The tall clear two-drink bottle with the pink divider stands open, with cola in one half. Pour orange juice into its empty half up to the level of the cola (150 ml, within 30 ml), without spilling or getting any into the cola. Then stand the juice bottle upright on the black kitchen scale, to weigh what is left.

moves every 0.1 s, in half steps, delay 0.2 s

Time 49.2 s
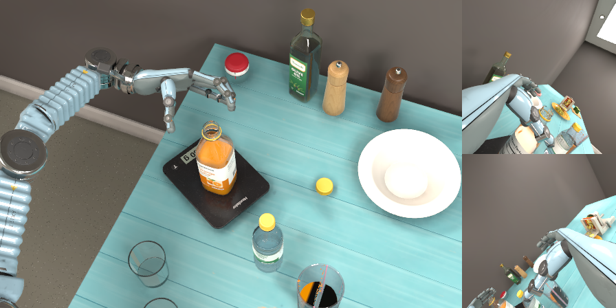C560 R513738302460524589591501541108t516523626i525655627m507655627r489656622l472656603e477785199 L467774435536526410407508465108t516477627i524344627m506345627r488344622l472344603e384756400

L481458472
L485472476
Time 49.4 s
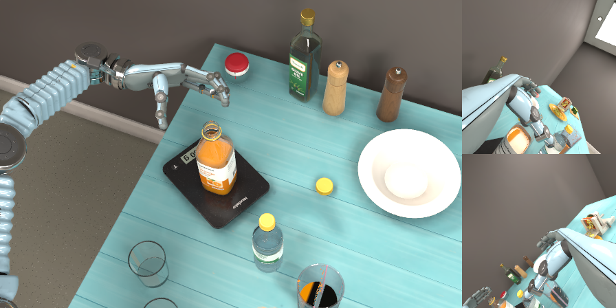C560 R513738302460524589591501541108t516523626i525655627m507655627r489656622l472656603e477785199 L464766432536526410407508465108t516477627i524344627m506345627r488344622l472344603e377748399

L491484484
hold
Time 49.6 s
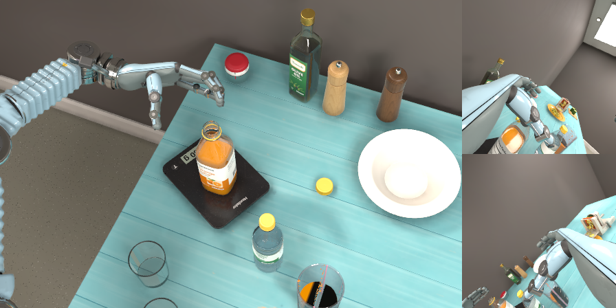C560 R513738302460524589591501541108t516523626i525655627m507655627r489656622l472656603e477785199 L462762429536526410407509465108t516477627i524344627m506345627r488344622l472344603e373742397

hold
hold
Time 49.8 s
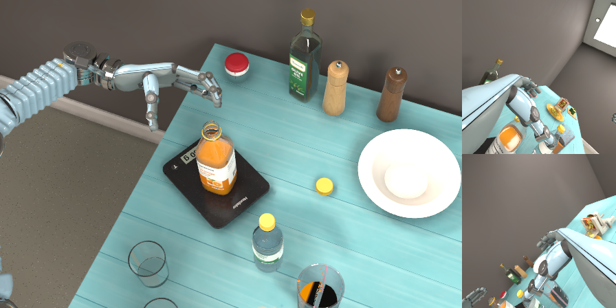C560 R513738302460524589591501541108t516523626i525655627m507655627r489656622l472656603e477785199 L461761428536526410407508465108t516477627i524344627m506345627r488344622l472344603e370739396

hold
hold
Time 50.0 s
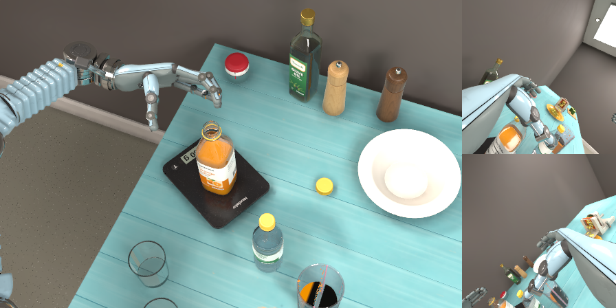C560 R513738302460524589591501541108t516523626i525655627m507655627r489656622l472656603e477785199 L461761428536526410407508465108t516477627i524344627m506345627r488344622l472344603e370739396

hold
L500500500
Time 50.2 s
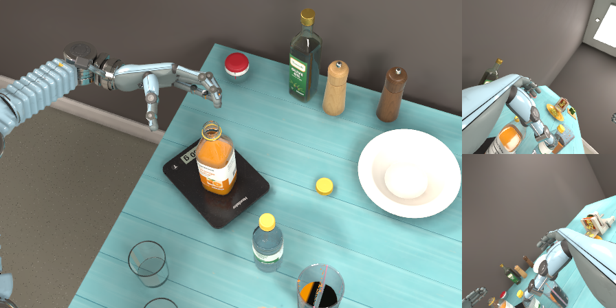C560 R513738302460524589591501541108t516523626i525655627m507655627r489656622l472656603e477785199 L461761428536526410407508465108t516477627i524344627m506345627r488344622l472344603e371739396

hold
L500500500
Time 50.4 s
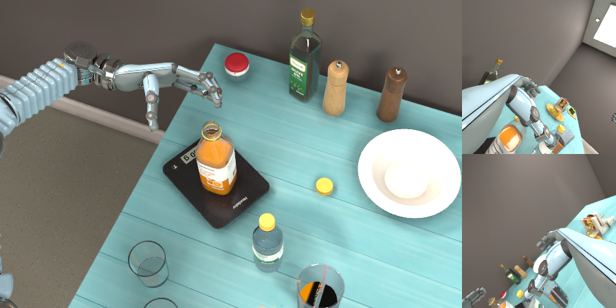C560 R513738302460524589591501541108t516523626i525655627m507655627r489656622l472656603e477785199 L461761428536526410407508465108t516477627i524344627m506345627r488344622l472344603e371739396

hold
hold
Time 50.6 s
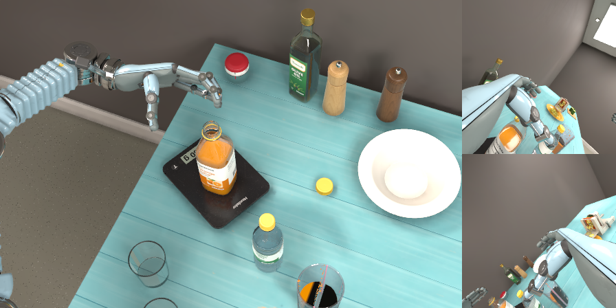C560 R513738302460524589591501541108t516523626i525655627m507655627r489656622l472656603e477785199 L461761428536526410407509465108t516477627i524344627m506345627r488344622l472344603e371740396

hold
hold
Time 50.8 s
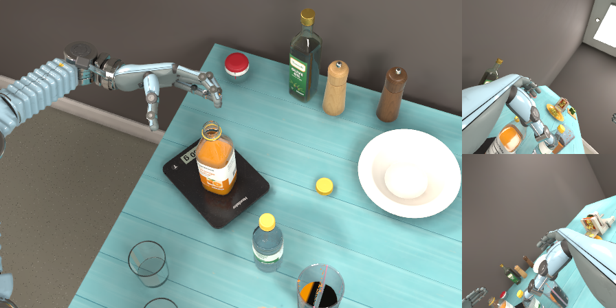C560 R513738302460524589591501541108t516523626i525655627m507655627r489656622l472656603e477785199 L461761428536526410407508465108t516477627i524344627m506345627r488344622l472344603e371740396

hold
hold
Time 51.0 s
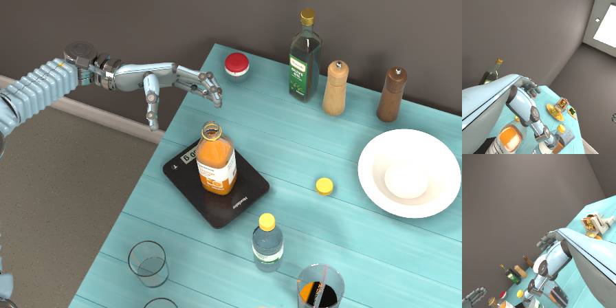C560 R513738302460524589591501541108t516523626i525655627m507655627r489656622l472656603e477785199 L461761428536526410407509465108t516477627i524344627m506345627r488344622l472344603e371740396

hold
hold
